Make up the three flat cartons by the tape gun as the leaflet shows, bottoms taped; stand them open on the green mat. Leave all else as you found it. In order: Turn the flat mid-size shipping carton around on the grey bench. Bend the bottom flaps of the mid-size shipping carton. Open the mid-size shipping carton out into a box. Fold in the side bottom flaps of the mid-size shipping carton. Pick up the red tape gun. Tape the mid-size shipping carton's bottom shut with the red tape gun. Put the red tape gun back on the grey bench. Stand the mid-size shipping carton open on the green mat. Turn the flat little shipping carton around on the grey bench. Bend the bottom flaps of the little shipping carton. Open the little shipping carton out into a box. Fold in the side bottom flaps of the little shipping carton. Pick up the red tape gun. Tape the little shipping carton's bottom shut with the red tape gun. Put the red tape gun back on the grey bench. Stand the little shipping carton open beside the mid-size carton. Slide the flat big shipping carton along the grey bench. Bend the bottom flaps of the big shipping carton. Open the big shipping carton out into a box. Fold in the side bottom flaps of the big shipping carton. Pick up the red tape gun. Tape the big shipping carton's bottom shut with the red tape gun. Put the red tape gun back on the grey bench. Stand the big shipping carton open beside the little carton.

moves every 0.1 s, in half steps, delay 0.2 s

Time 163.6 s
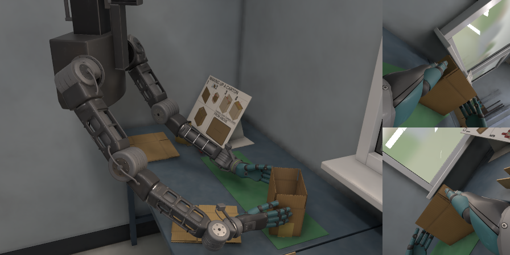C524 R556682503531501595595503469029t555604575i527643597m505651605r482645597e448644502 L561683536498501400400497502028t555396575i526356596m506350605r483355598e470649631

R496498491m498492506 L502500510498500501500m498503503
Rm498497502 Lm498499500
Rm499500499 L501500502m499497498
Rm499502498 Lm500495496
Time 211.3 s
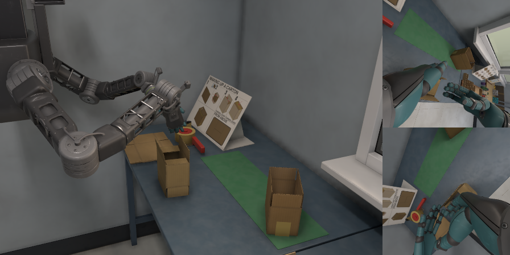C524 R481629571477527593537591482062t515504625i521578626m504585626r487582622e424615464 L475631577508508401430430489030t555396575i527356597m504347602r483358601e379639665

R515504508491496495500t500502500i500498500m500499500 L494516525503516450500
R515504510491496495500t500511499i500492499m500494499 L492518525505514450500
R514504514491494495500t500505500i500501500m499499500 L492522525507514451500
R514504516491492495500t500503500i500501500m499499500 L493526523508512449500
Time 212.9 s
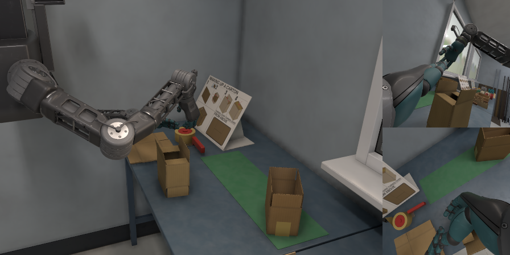C524 R492640595460561568567571476044t515518624i521576626m504576626r487577622e443618496 L461668596526543414415553501030t555396575i527356597m504347602r483358601e341662655

R505534535488482482500 L466538509527482506500e461492531
R505534533488482482500 L466532509527484508500
R503544533485480478500 L458532510530484515500
R503554533483478475500 L453534519535482521500
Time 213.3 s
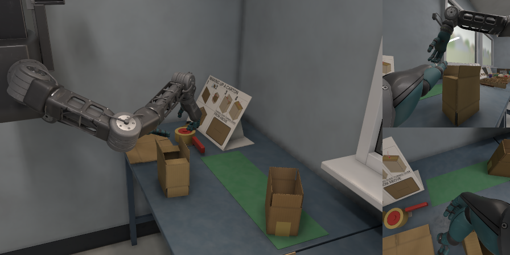C524 R493649605459573554580558482044t515518624i521576626m504576626r487577622e446617506 L453681599540562432416554500030t555396575i527356597m504347602r483358601e329661661

R504560531482476473500 L449528529541484526500e444508425
R504562529478476470500 L448520535542488530500e464500468
R504564525476476468500 L448512539542490532500e482498499
R503566519476478468500 L448506539541494536500
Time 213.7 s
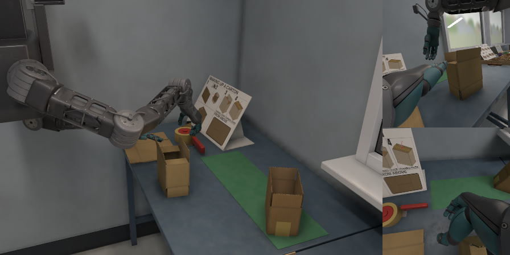C524 R494661611465585538591541491044t515518624i521576626m504576626r487577622e447618514 L442688603536581454409541501030t555396575i527356597m504347602r483358601e315665645

R504570511476478468500 L446500538539498538500
R503572509476478468500 L448496539535502540500
R503574507474478468500 L447494543532506541500
R503568509476478470500e492510527 L449492541530508541500
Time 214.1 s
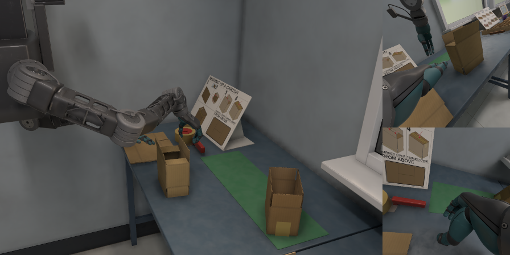C524 R496675615481597517598519502044t515518624i521576626m504576626r487577622e446620520 L430690612515597481401516505030t555396575i527356597m504347602r483358601e313664644

R503542505485486480500 L468494526518506527500
R502514500 L489498506506504511500
hold
hold
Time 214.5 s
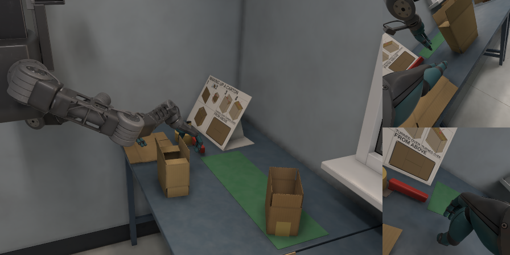C524 R497688615500600500599500515044t515518624i521576626m504576626r487577622e444623526 L420689621489599501401489508030t555396575i527356597m504347602r483358601e318664648

L502500500 B501500501
B509499511
B523499528
L506498503 B538500545
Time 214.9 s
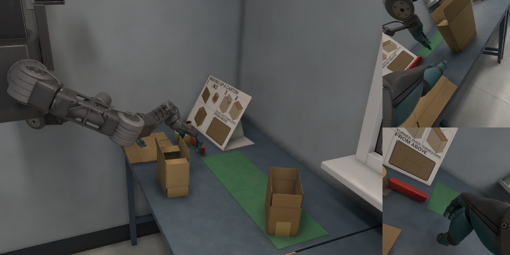C524 R497689615500600500599500515044t515518624i521576626m504576626r487577622e444623526 L419689621488599501401488509030t555396575i527356597m504347602r483358601e319664648

B547498555
B546496554
B536496544
R495504494 B520497525
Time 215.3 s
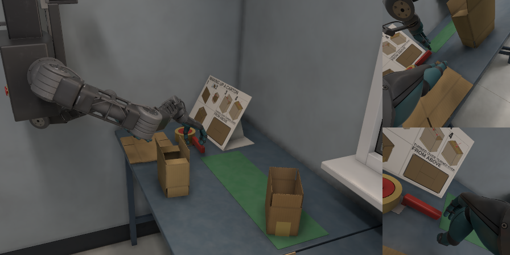C524 R504689639500600500597500526044t515518624i521576626m504576626r487577622e462623543 L426689635488599500401488497030t555396575i527356597m504347602r483358601e323664651

hold
hold
hold
hold
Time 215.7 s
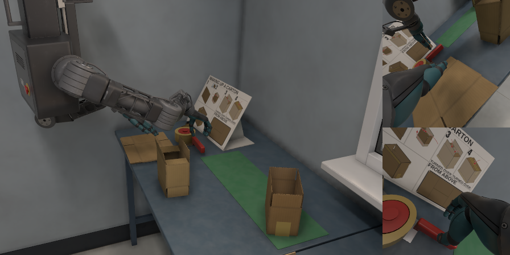C524 R508688655500600500594500534044t515518624i521576626m504576626r487577622e474623556 L431689645488599499401488489030t555396575i527356597m504347602r483358601e327664652

hold
hold
hold
hold
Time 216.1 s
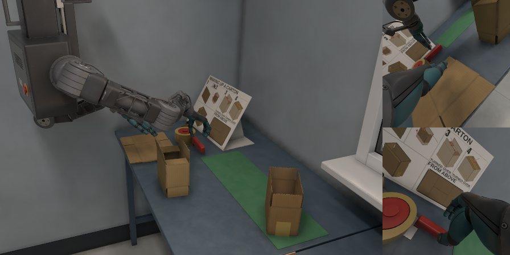C524 R508689654500600500594500534044t515518624i521576626m504576626r487577622e474623556 L431689644488599499401488489030t555396575i527356597m504347602r483358601e326664651

hold
R501528504500498500500
R499554508
R497558509500498500500
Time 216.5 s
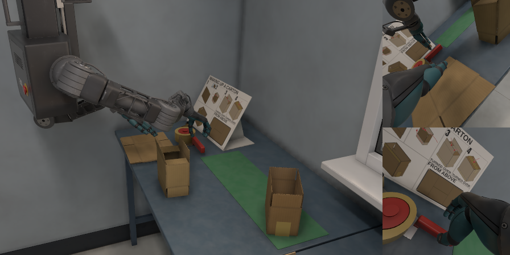C524 R508689654500600500594500534044t515518624i521576626m504576626r487577622e474623556 L431689644488599499401488489030t555396575i527356597m504347602r483358601e327664651

R498544506
R500538500
R503534499
R500532500
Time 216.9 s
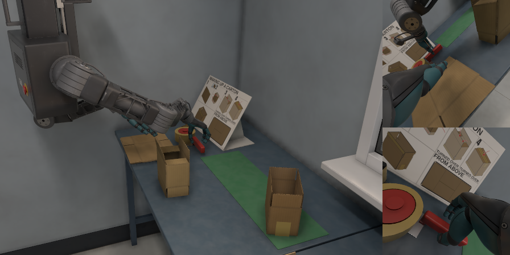C524 R507699656500600500594500535044t515518624i521576626m504576626r487577622e470627559 L430689644488599499401488489030t555396575i527356597m504347602r483358601e327664651

R500530500
R501520498
Lr499500500
R500504500
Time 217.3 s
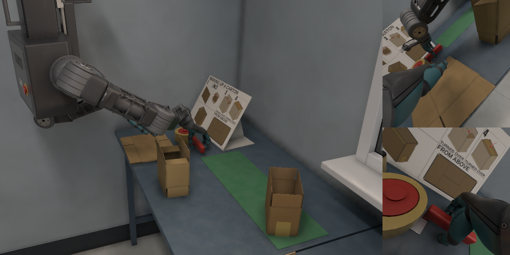C524 R507706655500600500594500535044t515518624i521576626m504576626r487577622e468629561 L431689644488599499401488489030t555396575i527356597m504347602r483358601e327664651

hold
Rt500505500i500495500m500495500r500495500 Lr500500499
hold
Ri500494500m500494500r500495500 Lr500500499
Rt500505500i500494500m500494500r500495500 Lr500496495
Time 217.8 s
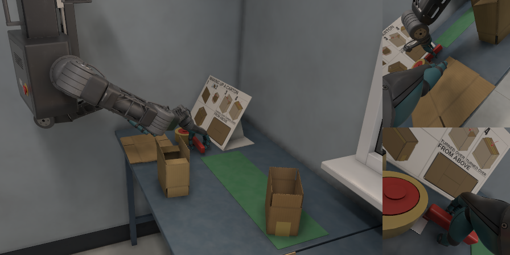C524 R508707656500600500594500535043t515517624i521575626m504575626r487576622e468629561 L431689644488599499401488489030t555396575i527356597m504347602r482359603e327664651

Rt500505500i500494500m500494500r500495500 Lr500494493
Rt500505500i500493500m500494500r500495500
R499504497t500506500i500493500m500494500r500495500
Rt501507500i500493500m500494500r500495500
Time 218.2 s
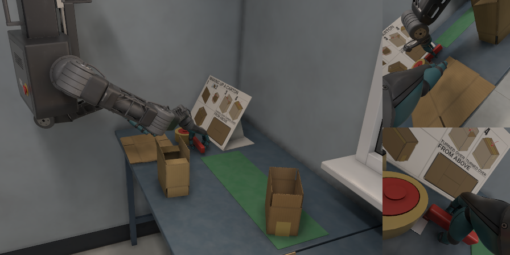C524 R508707656500600500594500535033t515520625i521568626m504567626r487569622e468629561 L431689644488599499401488489030t555396575i527356597m504347602r483360603e327664651

Rt501507500i500493500m500494500r500495500
Rt500508499i500493499m500494499r500495500
Rt500509499i500492499m500494499r500495500
Rt500505499i500497499m500499499r500492500
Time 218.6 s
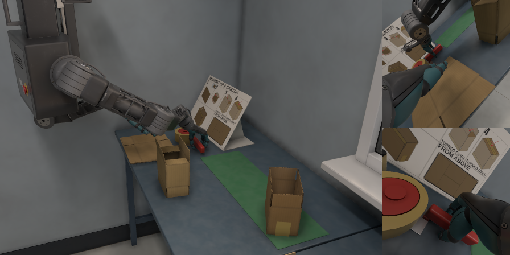C524 R507707656500600500594500535021t515524625i521560626m504560626r487562622e468629561 L431689644488599499401488489030t555396575i527356597m504347602r483359602e327664651

Rt502517495i499492497m500497498r500492500
Rt503530490i499486494m500494497r501496499
Rt504538485i499482492m500491496r501494497
R500500500493498495500r501492497
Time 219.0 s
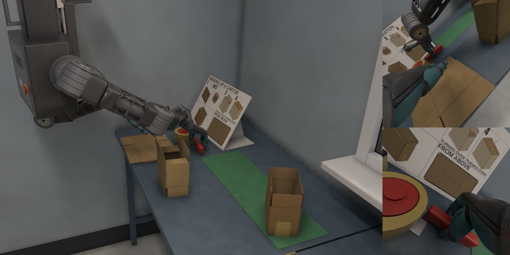C524 R507707656500600500594500535017t515525625i521556626m504557625r487556623e468629561 L431689644488599499401488489030t555396575i527356597m504347602r483359602e327664651

R497494503486494493500t502518492i498482492m500495498r500497499
R496490505484492492500t502514494i496482491r500499500e500484523
R497490501481492493500t502515494i497480491m501496499r500499500
R497490501481492493500t503517493
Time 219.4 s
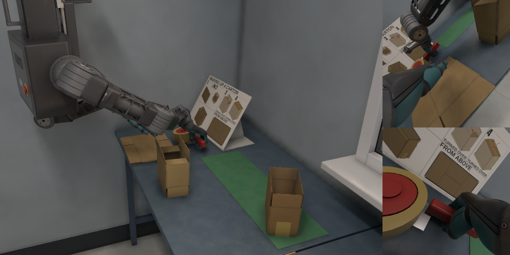C524 R507707655502600495593500537000t516544620i522551624m504549622r488549620e467629563 L431689644488599499401488489030t555396575i527356597m504347602r483358602e327664651

R497492501484492492500m500496499
R497496501491494495500t503520491i498480490r500499500
hold
Ri498479490m501497498r500499500
